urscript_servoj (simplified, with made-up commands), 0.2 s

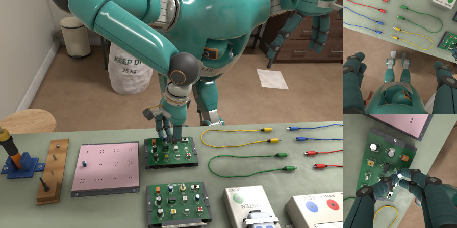R joints -36 128 56 116 -73 73 38, 406 -320 50, -10 -7 -99, -98 -17 11, 1, tips 0 -11 145, 12 10 147, -12 5 145. L joints 150 46 -82 89 -56 98 -12, 439 -2 297, 0 0 -100, 0 -100 0, 126, tips 0 75 145, 12 -74 147, -12 -74 147. Torso joints 362. Camera 815 -505 547, -67 32 -68, 37 93 7
right: servoj([-0.6209, 2.2319, 0.9772, 2.0231, -1.2811, 1.2812, 0.6614])
right: rq_move(254)
right: set_thumb([0.000, -0.011, 0.145])
right: set_index([0.012, 0.010, 0.147])
right: set_middle([-0.012, 0.005, 0.145])
left: servoj([2.6164, 0.8009, -1.4298, 1.5562, -0.9809, 1.7022, -0.2145])
left: rq_move(0)
left: set_thumb([0.000, 0.075, 0.145])
left: set_index([0.012, -0.074, 0.147])
left: set_middle([-0.012, -0.074, 0.147])
set_torso([0.362])

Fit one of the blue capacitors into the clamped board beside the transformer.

right: servoj([-0.6232, 2.2328, 0.9752, 2.0240, -1.2830, 1.2767, 0.6618])
right: rq_move(255)
right: set_thumb([0.000, -0.006, 0.143])
right: set_index([0.012, 0.004, 0.145])
